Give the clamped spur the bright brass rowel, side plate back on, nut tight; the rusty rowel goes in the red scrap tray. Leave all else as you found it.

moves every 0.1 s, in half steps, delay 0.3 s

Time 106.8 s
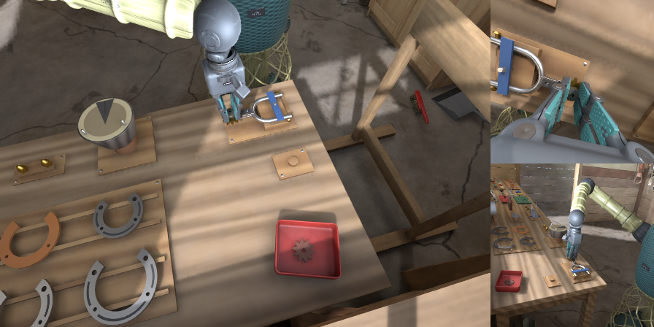C562 R484631361500600500401500490018e373550400

R502500500500606500500e515466513
R500500500500606500500
R500500500500606500500e518464516
R500500500500606500500
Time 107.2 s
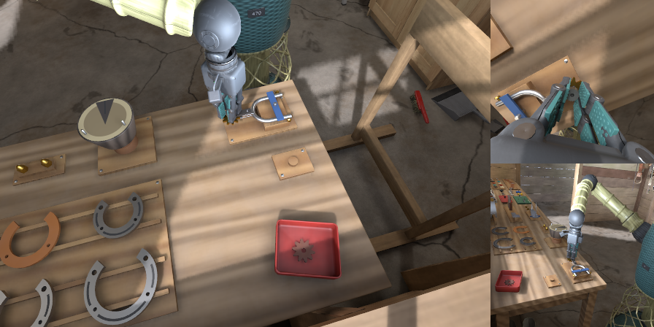C562 R484631361500600500424500564018e376543403

R500500500500606500500e524460518
R500500500500608500500
R500500500500610500500e530452521
R500500500502612502500
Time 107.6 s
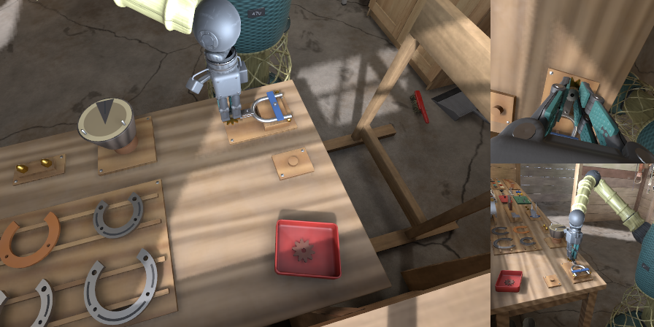C562 R484631360500600500494500600018e380534407

R500500500502610502500e539450524
R500500500500610500500
R500500500500612500500e549444531
R500500500500614502500e556442533
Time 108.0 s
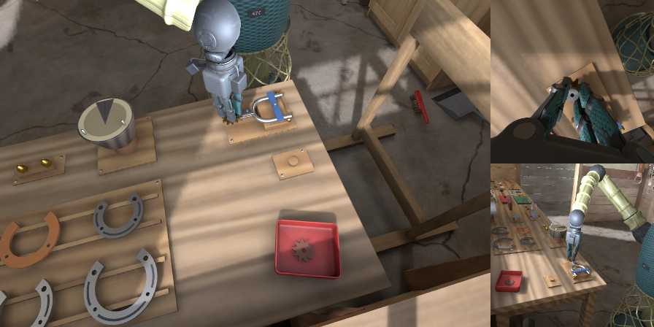C562 R484631360500600500570500572018e387524412

R500500500500616502500
R500500500500616502500e574440539
R500500500500616502500
R500500500502616502500e587444541
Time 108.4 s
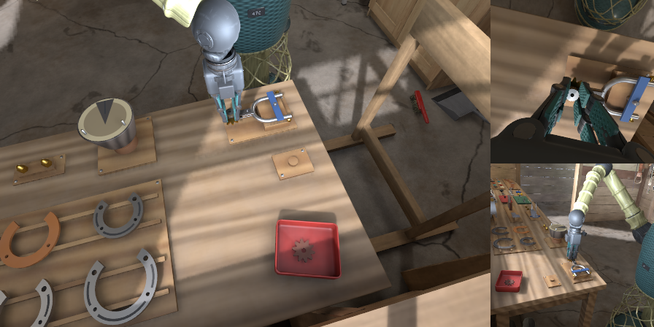C562 R484631360501600500600499495018e399511419

R500500500502616502500e590450539
R500500500500616502500e599452542
R500500500500616502500
R500500500500616504500e607466541
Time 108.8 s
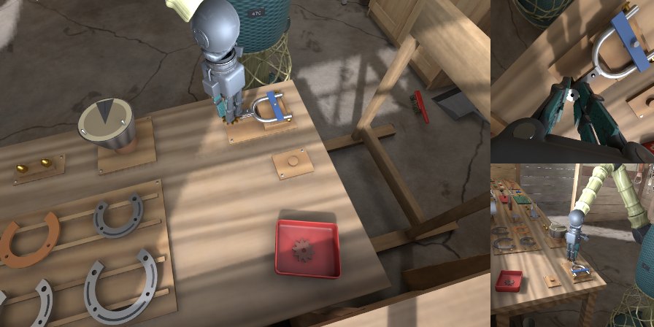C562 R484631360501600500559500419018e416499428

R500500500500612504500
R500500500500610502500
R502500500500598500500e617484540
R502500500500580502500e631490543
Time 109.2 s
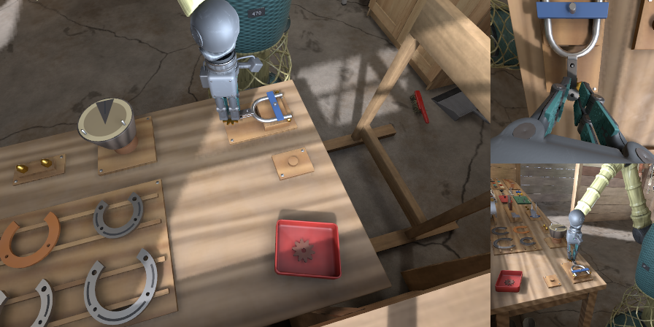C562 R484631360500600500477500403018e438492437

R502500500500562502500e627498539
R502500502500546502500e604504532
R500500502500526500500
hold
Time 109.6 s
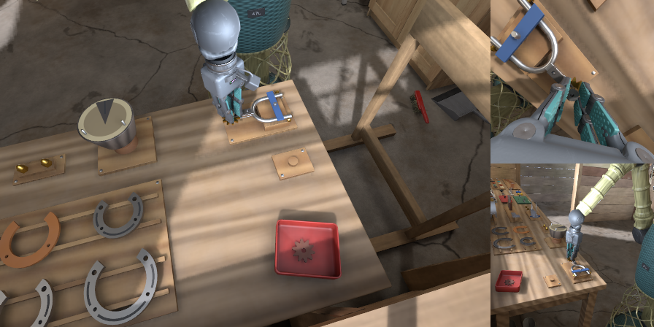C562 R484631360500600500423501437019e463490445

R500500500500502500500
hold
hold
R502500500500520500500
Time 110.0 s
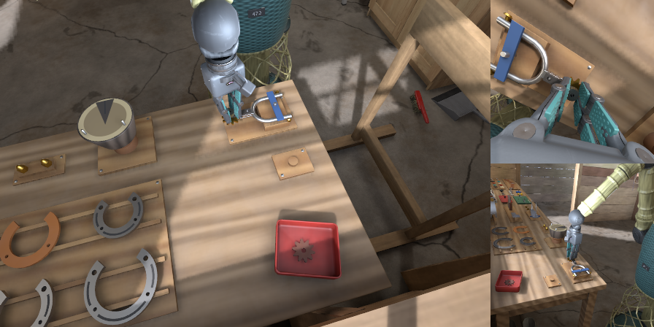C562 R484631360500600500413500451018e470490447

R502500500500536500500
R502500500500526500500
R502500500500510500500
R502500500500504500500
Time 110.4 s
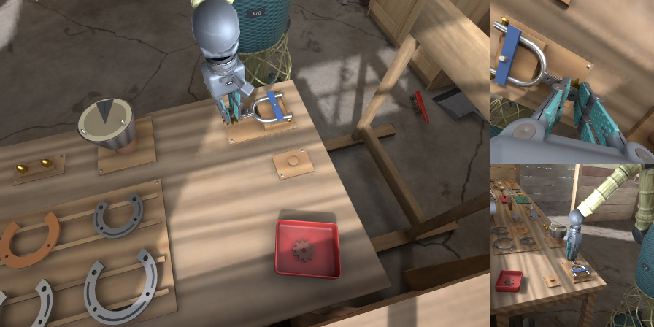C562 R484631360500600500407500462018e473491448

hold
hold
R502500500500502500522
hold
hold
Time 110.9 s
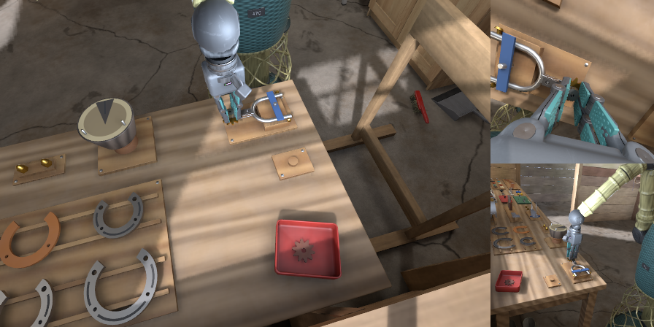C562 R484631360500600500406500465018e475491448

hold
hold
hold
hold
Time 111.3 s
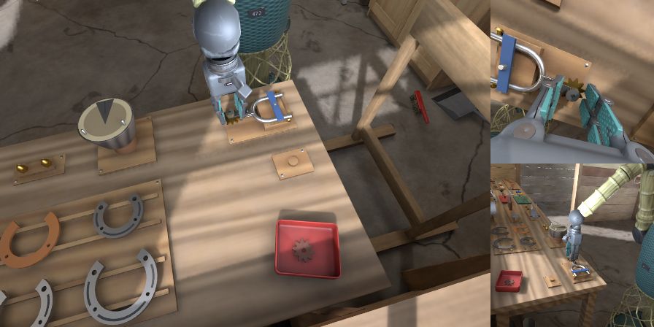C562 R484631360500600500406500466040e475491448

R500488502500500500540
R498472504500496500540
R497444514500476500540
R494426523500456500540
R494442521498462500529
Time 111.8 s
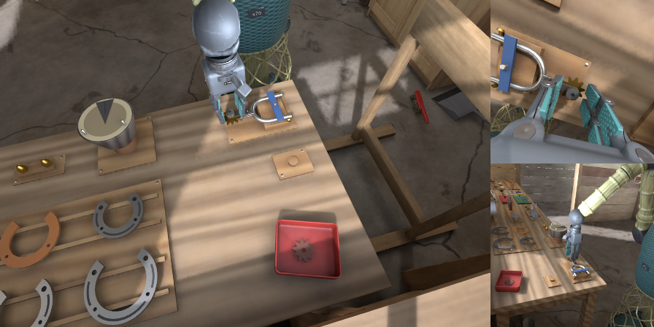C562 R484628361500600500406500465061e474490451

R495472513500478500500
R499490508502488500500
R499492508502490500500
R497490510500490500500
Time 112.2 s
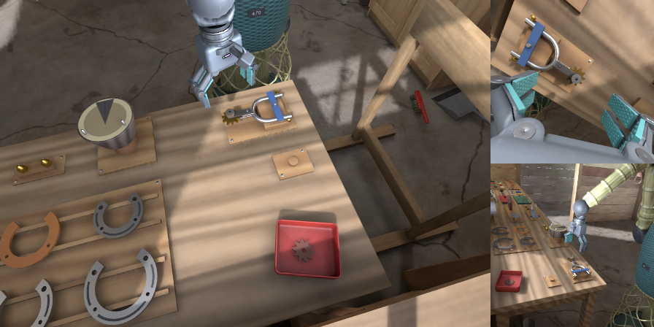C562 R483616365500600499418500443112e466486459

R499488510500490500500
R499490510500490500500
R497490510500490500500
R497490510502490502500e460494500
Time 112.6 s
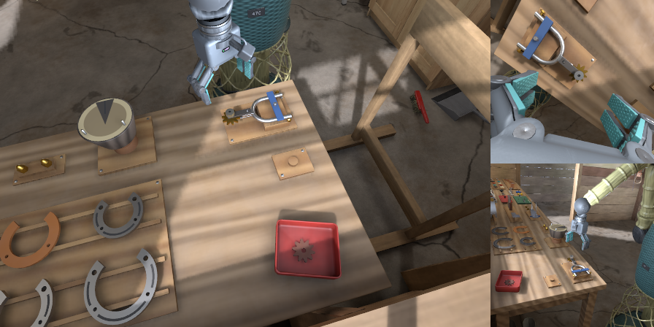C562 R482614367500600500423500437112e463485461

R497492512502490502500e401496480
R497490510502490500500e356500466
R493484511498488498500e358508472
R496478517498486498500e378512484
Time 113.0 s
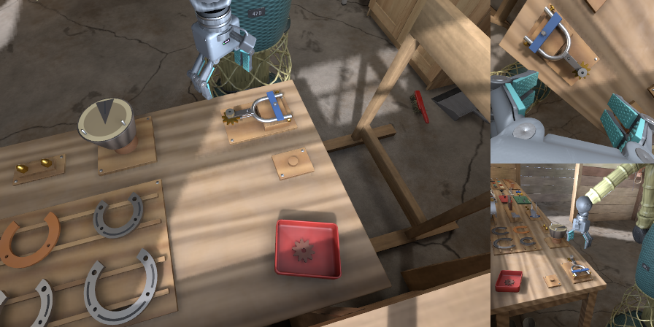C562 R482612369499600501428500431112e452483461

R498480520500488500500e402514488
Re447510491
hold
hold
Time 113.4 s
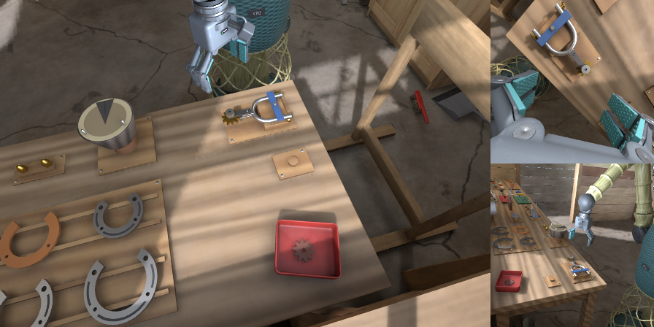C562 R481608372500600500435500424112e425485457

hold
hold
hold
hold
